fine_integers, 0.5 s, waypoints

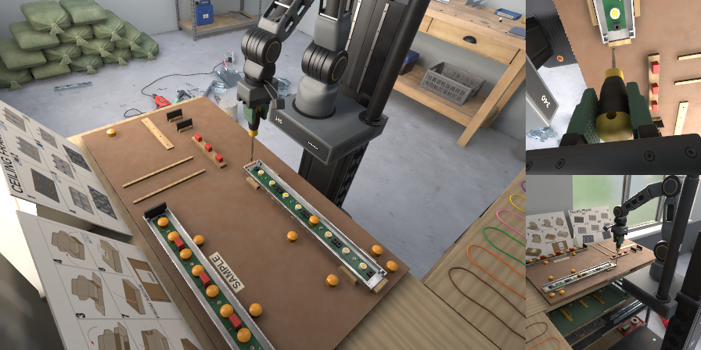R 380 50 199, 0 0 -100, 100 0 0, 31. Base. Camera 850 581 680, -50 -50 -71, -77 64 9
37982,5010,19920,-22197,-22206,37,3084,0,0,0

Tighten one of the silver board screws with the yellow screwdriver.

38239,6737,22872,-18391,-25454,34,2147,1,0,0
